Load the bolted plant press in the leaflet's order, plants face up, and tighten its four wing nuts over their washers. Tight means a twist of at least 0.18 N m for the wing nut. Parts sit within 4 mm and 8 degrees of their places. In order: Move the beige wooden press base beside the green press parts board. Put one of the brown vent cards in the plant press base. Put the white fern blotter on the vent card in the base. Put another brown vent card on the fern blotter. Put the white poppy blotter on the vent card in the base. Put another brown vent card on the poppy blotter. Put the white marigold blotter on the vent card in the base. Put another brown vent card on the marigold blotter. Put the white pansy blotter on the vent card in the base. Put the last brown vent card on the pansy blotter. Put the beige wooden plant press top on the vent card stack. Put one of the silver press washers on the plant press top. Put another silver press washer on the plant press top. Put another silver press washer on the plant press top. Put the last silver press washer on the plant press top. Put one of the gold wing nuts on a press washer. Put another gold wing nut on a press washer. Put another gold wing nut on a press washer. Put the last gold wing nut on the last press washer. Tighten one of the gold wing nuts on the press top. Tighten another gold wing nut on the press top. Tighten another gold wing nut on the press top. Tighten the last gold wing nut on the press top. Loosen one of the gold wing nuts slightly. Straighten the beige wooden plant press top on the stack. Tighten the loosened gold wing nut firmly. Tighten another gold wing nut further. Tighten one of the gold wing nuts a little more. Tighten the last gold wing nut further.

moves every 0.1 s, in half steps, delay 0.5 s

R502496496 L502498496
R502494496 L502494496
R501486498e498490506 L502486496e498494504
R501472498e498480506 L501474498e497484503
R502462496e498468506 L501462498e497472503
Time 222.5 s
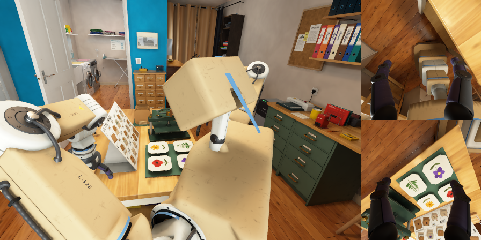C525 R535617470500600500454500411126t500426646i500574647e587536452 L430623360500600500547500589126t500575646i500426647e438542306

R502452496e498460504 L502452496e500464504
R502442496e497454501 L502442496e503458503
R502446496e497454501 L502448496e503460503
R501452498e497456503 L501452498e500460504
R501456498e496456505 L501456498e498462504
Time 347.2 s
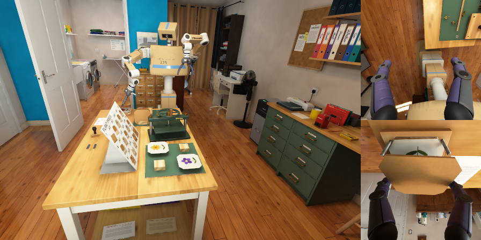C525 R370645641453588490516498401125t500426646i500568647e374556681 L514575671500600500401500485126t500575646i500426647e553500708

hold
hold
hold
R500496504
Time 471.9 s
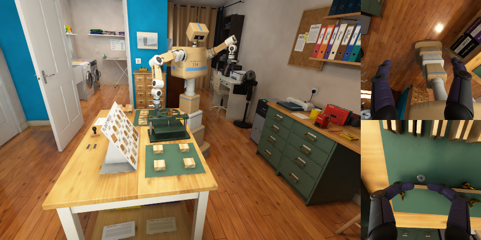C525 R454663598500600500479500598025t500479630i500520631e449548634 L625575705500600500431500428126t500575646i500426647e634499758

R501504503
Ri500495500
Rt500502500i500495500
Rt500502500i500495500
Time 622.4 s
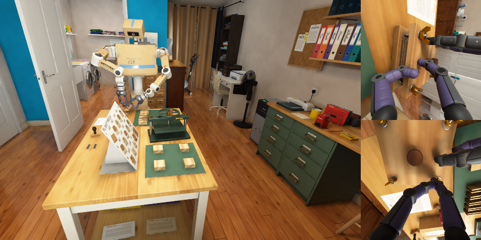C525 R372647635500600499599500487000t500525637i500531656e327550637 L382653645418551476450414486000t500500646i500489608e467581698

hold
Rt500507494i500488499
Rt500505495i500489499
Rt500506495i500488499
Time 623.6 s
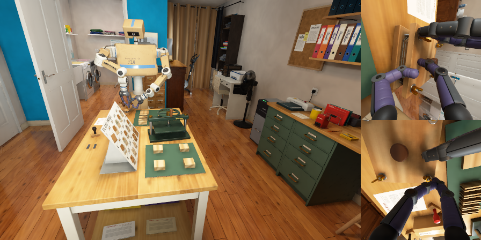C525 R377648631500600500599500488000t500527636i500534656e332550638 L382653645417551476451414487000t500500646i500489608e467581698

R486498497i500484499
R486498498i500481498
R487498501i500478498
R486498503i500476497
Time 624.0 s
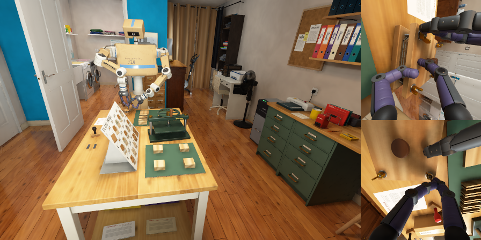C525 R376648629500600500599500488000t500527636i500535656e331550638 L382653645418551476451414487000t500500646i500489608e467581698

R485498505i500475496
R486498507t500505496i500486498
R487498510i500489499
R488498513
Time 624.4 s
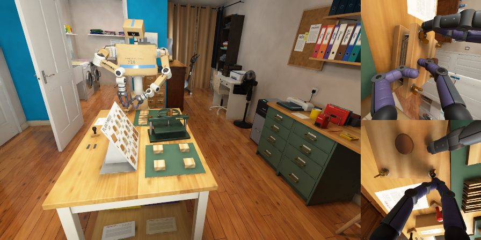C525 R373648628500600500599500487000t500527636i500534656e328549637 L382653645417551476451414486000t500500646i500489608e467581698

R490498513
R494498515i500486499
R500498500500500500500i500484499 L499498502500500500500
R501498498i500487499
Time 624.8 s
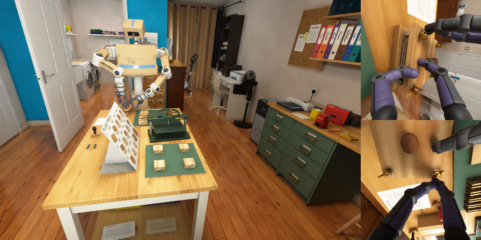C525 R371648629500600500599500487000t500526636i500533656e326549637 L382653645417551476451414487000t500500646i500489608e467581698

Ri500488499
Ri500489500
Rt500505495 L505504504t500492495
Lt500493496
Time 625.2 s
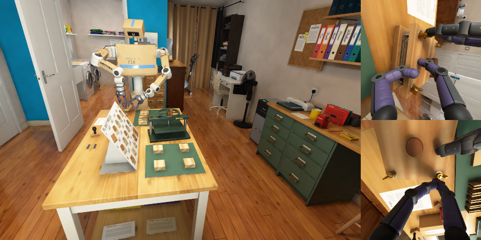C525 R370647630500600499599500487000t500527636i500534656e325549637 L382653645417551476451414487000t500500646i500489608e467581698

Lt500494496
Rt500505496i500487499 Lt500495497
Ri500488499 Lt500496498
Ri500489499 Lt500497498
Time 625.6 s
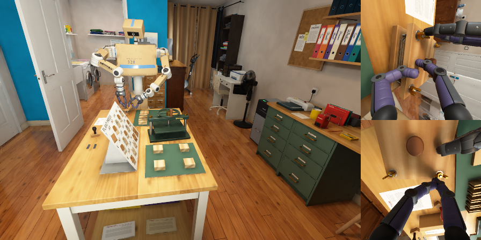C525 R370648629500600500599500487000t500527636i500534656e325549637 L381652645417551476451414487000t500495644i500489608e467580697

Lt500498499
Ri500489499 Lt500498499
Rt500505496 Lt500498499
Lt500498499
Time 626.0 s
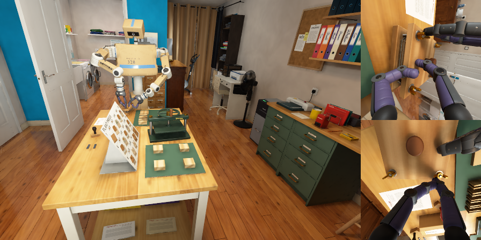C525 R370648629500600500599500487000t500526637i500534656e325549637 L382652645417551476451414487000t500495644i500489608e467580698

Ri500489499 Lt500499500
hold
Lt500499500
Rt500505495 Lt500499500
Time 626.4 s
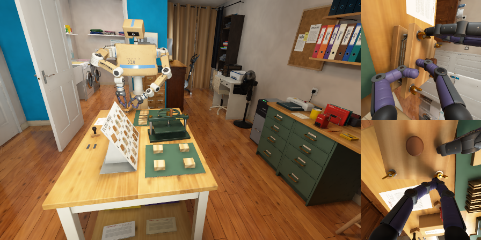C525 R370648629500600500599500487000t500526637i500533656e325549637 L382652645417551476451414487000t500497644i500489608e467580698

Ri500489500 Lt500499500
hold
Lt500499500
Lt500499500
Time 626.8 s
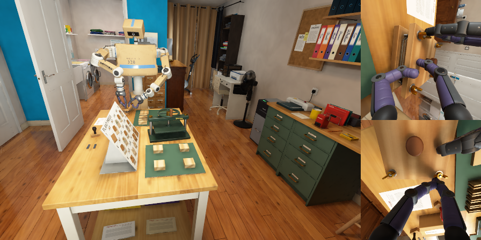C525 R370648629500600500599500487000t500526637i500533656e325549637 L382653645417551476451414487000t500498645i500489608e467580698

Ri500487499 Lt500500499
Ri500489499 Lt500500499
Rt500505496
Lt500499500
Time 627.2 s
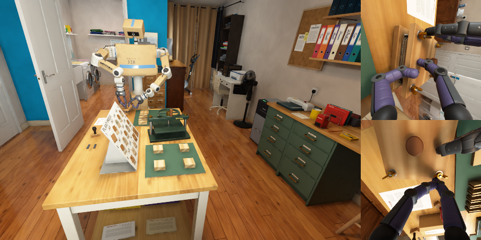C525 R370648629500600500599500487000t500526636i500534656e325549637 L382653645417551476451414486000t500499646i500489608e467580698

hold
Ri500489499
Lt500499500
hold
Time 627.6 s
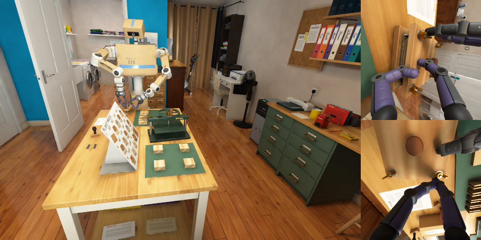C525 R370648629500600500599500487000t500526636i500533656e325549637 L382653645417551476451414486000t500500646i500489608e467581698

hold
hold
Lt500499500
Rt500505495
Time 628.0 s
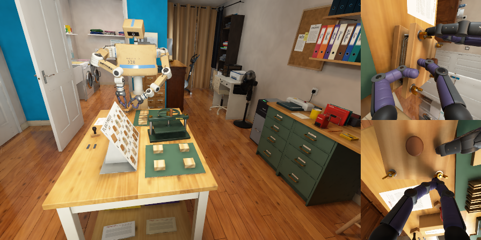C525 R370648629500600500599500487000t500526637i500533656e325549637 L382653645417551476451414486000t500500646i500489608e467581698

Ri500489500
hold
hold
Ri500489499
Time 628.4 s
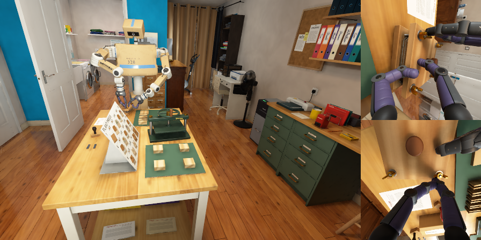C525 R370648629500600500599500487000t500526636i500533656e325549637 L382653645417551476451414486000t500500646i500489608e467581698

Rt500506496
hold
Rt500507494
Rt500509492i500489499
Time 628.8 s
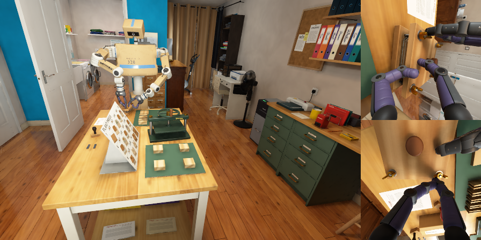C525 R370648629500600500599500487000t500526636i500534656e325549637 L382653645417551476451414486000t500500646i500489608e467581698

Rt500506495
hold
Ri500488499
hold
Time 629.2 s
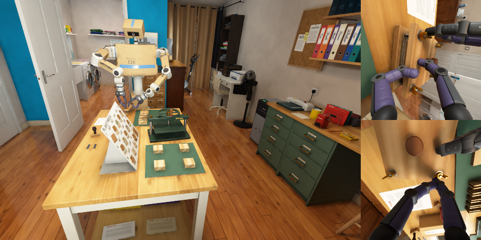C525 R370648629500600500599500487000t500526637i500534656e325549637 L382653645417551476451414486000t500500646i500489608e467581698

Rt500506496i500488498
hold
Ri500488499
hold
